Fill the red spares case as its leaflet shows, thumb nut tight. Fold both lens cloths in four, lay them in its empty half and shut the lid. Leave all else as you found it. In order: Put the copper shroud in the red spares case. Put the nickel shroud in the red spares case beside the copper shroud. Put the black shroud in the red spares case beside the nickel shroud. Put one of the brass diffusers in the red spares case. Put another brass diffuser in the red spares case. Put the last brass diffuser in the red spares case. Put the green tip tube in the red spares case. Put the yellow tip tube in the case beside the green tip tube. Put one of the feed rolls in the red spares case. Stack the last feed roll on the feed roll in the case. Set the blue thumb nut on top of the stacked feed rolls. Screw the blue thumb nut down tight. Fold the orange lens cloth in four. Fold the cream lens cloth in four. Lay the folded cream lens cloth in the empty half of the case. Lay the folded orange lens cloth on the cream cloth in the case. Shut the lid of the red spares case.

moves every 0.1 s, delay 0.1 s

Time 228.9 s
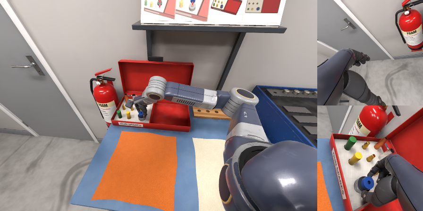C542 R476612352500600500438500578019t509524625i521570626m507545569r490541562l478540556e571572325 L379546297500600500541500409096t515512623i521394624m504394625r487393622l472396602e373558231 E476542

Rt492509500i508492500
Rt501510500i500491499
Rt507511499i494490498
Rt508510499i493490497
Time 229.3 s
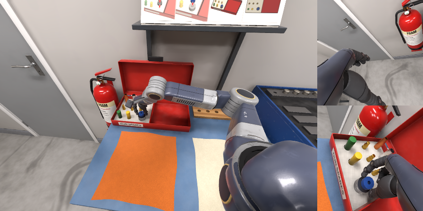C542 R476612352500600500438500578003t499534625i531560625m507545569r490541562l478540556e571572325 L379546297500600500541500409096t515512623i521394624m504394625r487393622l472396602e373558231 E476542

Rt508505500i494493498
Rt509504499
Rt510504499i494494497
Rt511504498i493494497
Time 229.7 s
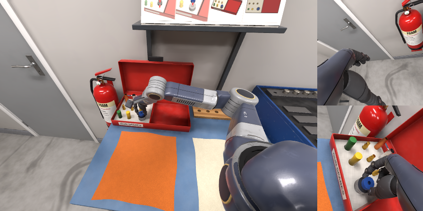C542 R476612352500600500438500578004t501534625i528561626m507545569r490541562l478540556e571572325 L379546297500600500541500409096t515512623i521394624m504394625r487393622l472396602e373558231 E476542

Rt512505498i493494497
Rt512507498i493493497
Rt511508498i493491497
Rt510509497
